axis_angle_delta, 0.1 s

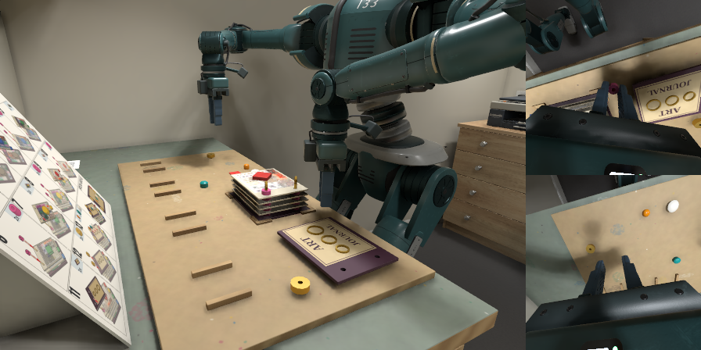R 367 -258 943, 1 0 -100, 0 100 0, 30. L 297 182 849, 0 0 -100, 50 87 0, 17. Base. Camera 664 649 1097, -42 -85 -32, -90 45 -1

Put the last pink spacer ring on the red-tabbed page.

left position: 0.4 -0.6 3.4; rotation: 0.00 0.00 1.00 1.5; gripper: 1.1
base: 0.0 0.0 0.0
